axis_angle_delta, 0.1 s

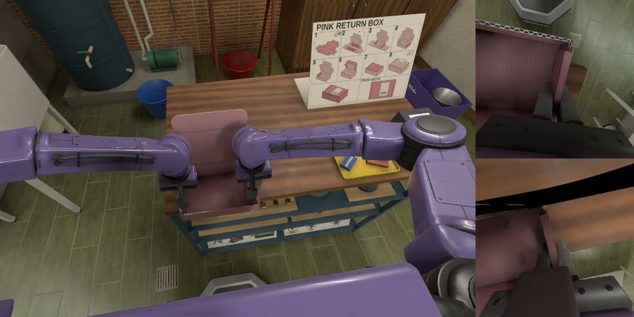R 420 -106 855, 0 -9 -100, -1 -100 9, 14. L 422 113 859, 0 9 -100, 0 100 9, 14. Base. Head -9 57. Camera 119 -10 1489, 53 -8 -84, -15 -99 0

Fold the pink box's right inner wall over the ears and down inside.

right position: 1.7 0.2 -0.1; rotation: -1.00 0.08 -0.04 0.9; gripper: 0.0
left position: 1.6 0.0 0.1; rotation: 0.98 0.15 0.15 0.6; gripper: 0.0
base: 0.0 0.0 0.0
